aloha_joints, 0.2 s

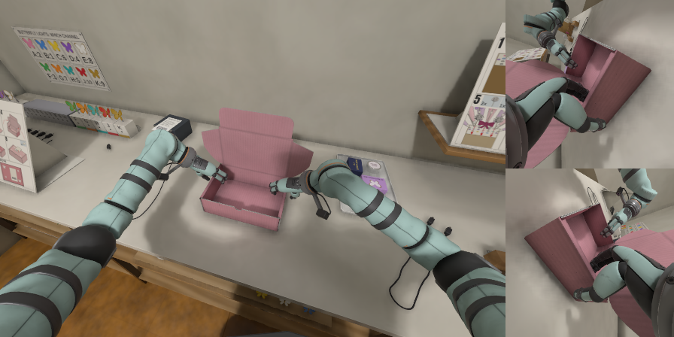R joints 38 44 -31 108 74 -71 -7, 519 -138 877, 34 -4 -94, 35 93 9, 42, tips 11 11 105, 15 67 104, 3 65 105. L joints 58 22 -19 60 107 -99 -62, 600 86 876, 29 -18 -94, 33 94 -8, 42, tips 12 -13 105, 17 -68 105, 4 -67 105. Torso joints 240. Base. Camera 148 -7 1369, 71 -6 -70, -7 -100 1
[1.015, 0.383, -0.333, 1.041, 1.864, -1.727, -1.085, 0.52, 0.012, -0.013, 0.105, 0.017, -0.068, 0.105, 0.004, -0.067, 0.105, 0.663, 0.770, -0.541, 1.893, 1.299, -1.233, -0.131, 0.52, 0.011, 0.011, 0.105, 0.015, 0.067, 0.104, 0.003, 0.065, 0.105, 0.240, 0.000, 0.000, 0.000]

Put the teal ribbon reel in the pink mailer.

[1.114, 0.391, -0.358, 0.915, 2.030, -1.887, -0.937, 0.86, 0.012, 0.002, 0.105, 0.017, -0.081, 0.105, 0.004, -0.081, 0.105, 0.710, 0.805, -0.518, 1.860, 1.530, -1.275, -0.102, 0.92, 0.013, -0.007, 0.104, 0.017, 0.083, 0.106, 0.003, 0.083, 0.105, 0.240, 0.000, 0.000, 0.000]
